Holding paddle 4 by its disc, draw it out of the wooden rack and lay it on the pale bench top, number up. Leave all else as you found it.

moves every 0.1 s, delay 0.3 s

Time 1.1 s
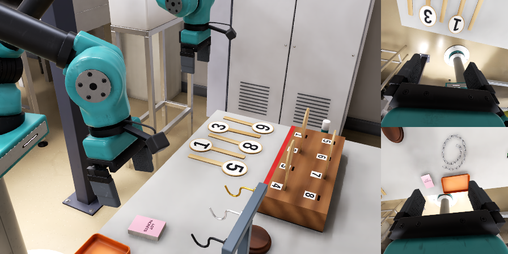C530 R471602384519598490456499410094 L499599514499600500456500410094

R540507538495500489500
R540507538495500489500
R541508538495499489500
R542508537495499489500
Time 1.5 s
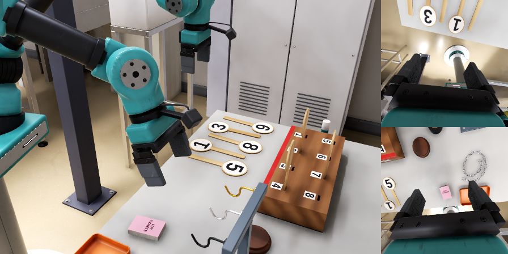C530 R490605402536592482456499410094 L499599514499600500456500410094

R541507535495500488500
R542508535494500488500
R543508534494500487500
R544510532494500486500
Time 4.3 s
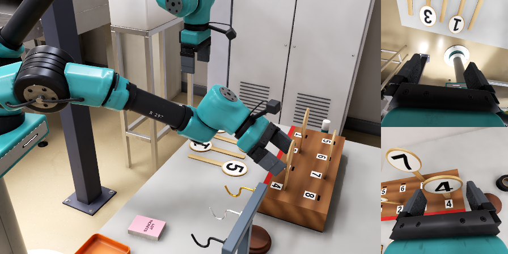C530 R552622432578550463457500410087 L499599514499600500456500410094

hold
hold
hold
hold
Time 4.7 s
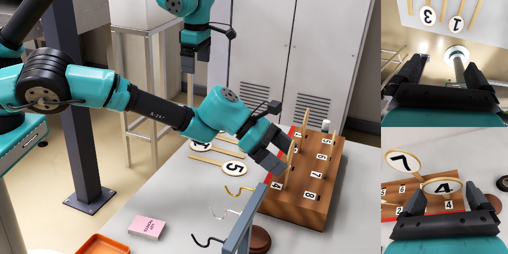C530 R552622432578550462456500410081 L499599514499600500456500410094

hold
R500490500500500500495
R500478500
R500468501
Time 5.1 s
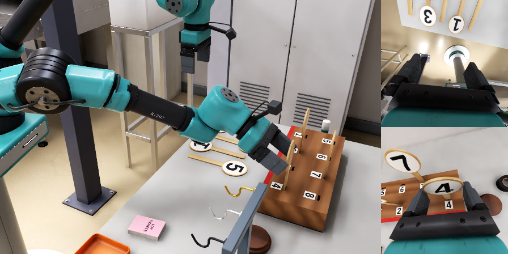C530 R552622432578550462456500410074 L499599514499600500456500410094

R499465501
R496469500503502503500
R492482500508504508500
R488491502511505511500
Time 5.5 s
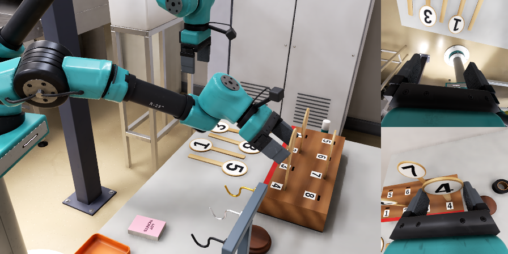C530 R552612432578550462456500410075 L499599514499600500456500410094

R485496502512506512500
R483499502512507512500
R482500503513507513500
R480502502513506513500
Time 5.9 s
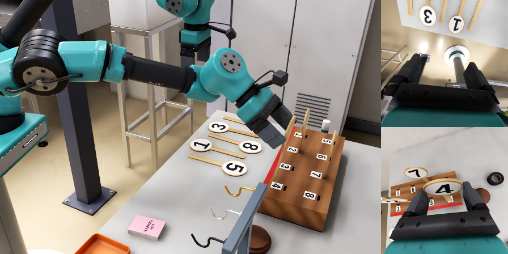C530 R547605432567566466449506414074 L499599514499600500456500410094

R478505503513506513500
R476506502513506513500
R476509502513506513500
R475510500512507513500
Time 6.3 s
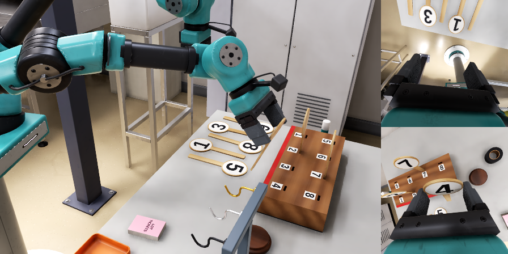C530 R540605433553581473441512420074 L499599514499600500456500410094

R475512500512507513500
R475512500513506512500
R475515500513506513500
R475517500513507513500
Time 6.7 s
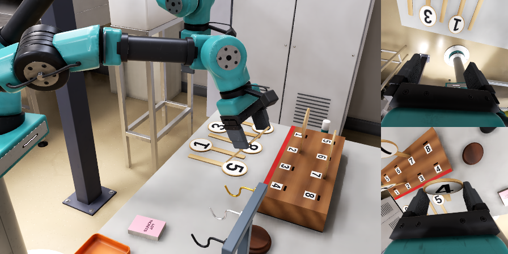C530 R528610434532594487431514429074 L499599514499600500456500410094

R476518500513507513500
R477518499512506513500
R477522499513506513500
R479523499513506512500
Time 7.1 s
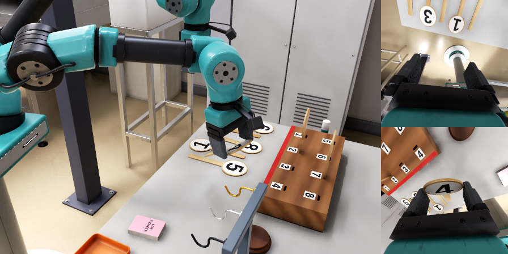C530 R519616434516599502423514438074 L499599514499600500456500410094

R480523499513506513500
R481526499513507513500
R482528500512507512500
R482535499512506512500
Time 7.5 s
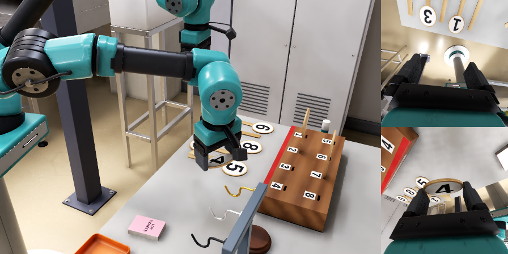C530 R509625434499598520416510447074 L499599514499600500456500410094

R482541500511505511500
R486539499507503508500
R492533499504502504500
R496526499
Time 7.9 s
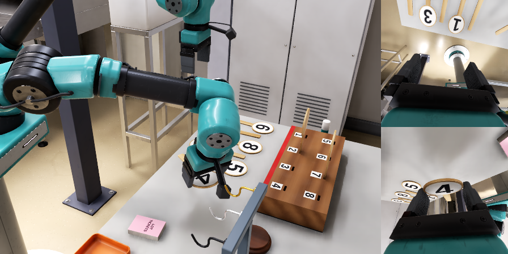C530 R502639434484591539410503457074 L499599514499600500456500410094

R498516500
R500508500
R500503500
hold
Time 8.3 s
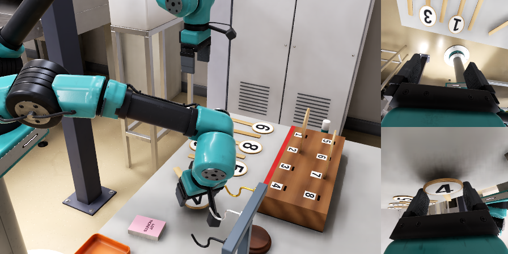C530 R498652434480588544409500459074 L499599514499600500456500410094

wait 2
R500502500
R500504500
R500505500
R500504500
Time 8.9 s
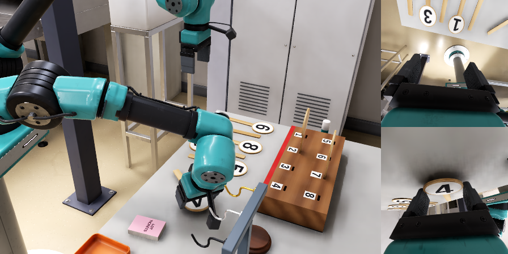C530 R498653434480588544409500459074 L499599514499600500456500410094

R500504499
R500504499
R500505500
R500505501
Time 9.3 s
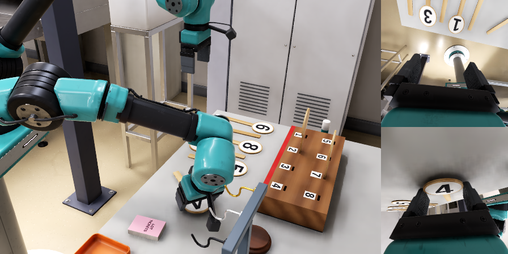C530 R498655434480588544409500459074 L499599514499600500456500410094

R500500500
hold
hold
hold
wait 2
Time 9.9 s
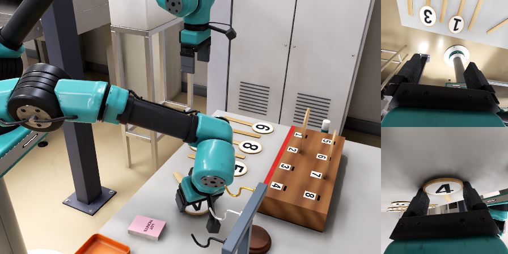C530 R498655433480588544409500459074 L499599514499600500456500410094

R500500501500500500511
hold
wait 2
R500497500500500500509
R500490500
